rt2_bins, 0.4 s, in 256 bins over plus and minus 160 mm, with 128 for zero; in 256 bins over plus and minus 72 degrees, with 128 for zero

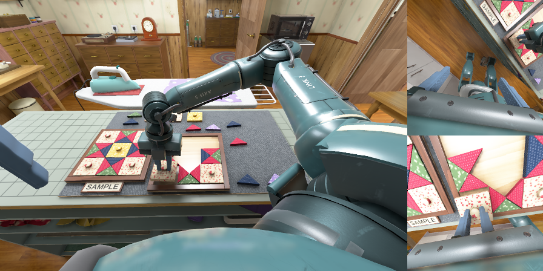R 401 -109 70, -2 11 -99, -56 -82 -8, 20. L 269 106 332, 0 0 -100, 0 -100 0, 110. Base. Head -35 43. Camera 97 -48 468, 60 -42 -68, -58 -82 0

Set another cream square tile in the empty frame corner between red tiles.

0 128 129 127 129 128 128 215 128 128 128 128 128 128 0 128 128 128 128 128
